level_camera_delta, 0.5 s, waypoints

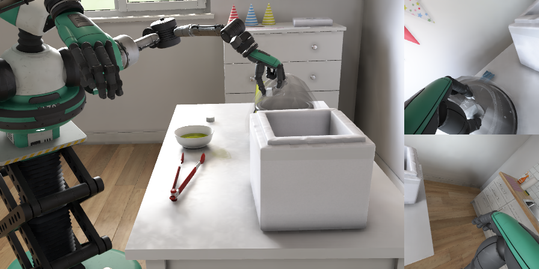R -200 176 774, 0 100 0, 68 0 -74, 96, tips 15 -12 123, 21 106 124, 4 106 125, -13 107 122, -28 104 102. L 201 332 1278, 7 100 -6, -98 8 19, 16, tips 14 -27 125, 24 -59 125, 6 -58 125, -10 -43 56, -22 -42 51. Camera 524, -1 34 94, 100 4 0

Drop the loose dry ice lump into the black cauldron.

R500500500 L547529533499494499485t500487497i499505498m500507497r500500500l500500500
